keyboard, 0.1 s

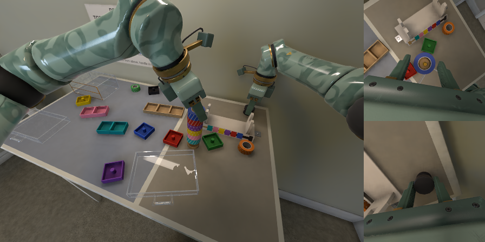R 282 365 441, 0 100 -1, 57 1 82, 40. L 36 230 280, 39 90 17, 38 1 -93, 60. Base. Head 8 45. Camera 389, 0 70 71, 100 0 0

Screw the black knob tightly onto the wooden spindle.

R> x5
